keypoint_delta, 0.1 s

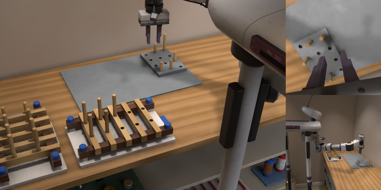R 41 701 1400, 0 100 0, -98 0 -20, 29. Base. Camera 855, 0 57 82, 100 0 0

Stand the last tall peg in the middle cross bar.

R518504555501500499501500502 B500500500
